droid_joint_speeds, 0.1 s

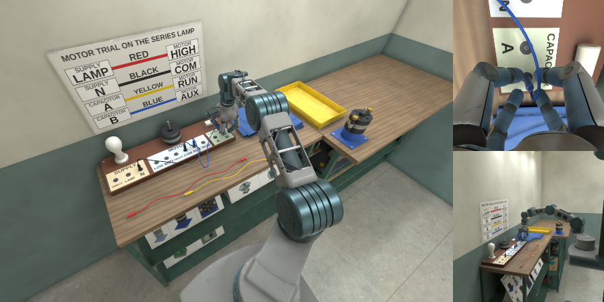R joints 60 -52 61 50 -6 62 36, 702 -196 59, 13 3 -99, 78 -63 8, 28, tips 0 -23 158, 24 0 157, 0 24 158, -24 0 157. Torso joints 579. Base. Camera 11 129 750, 60 -29 -74, -44 -90 0

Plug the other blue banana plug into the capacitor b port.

[0.00, -0.01, 0.00, 0.01, 0.01, 0.00, 0.00, 0.83, 0.000, 0.000, 0.000, 0.000, 0.000, 0.000, 0.000, 0.000, 0.000, 0.000, 0.000, 0.000, 0.000, 0.000, 0.000, 0.00]
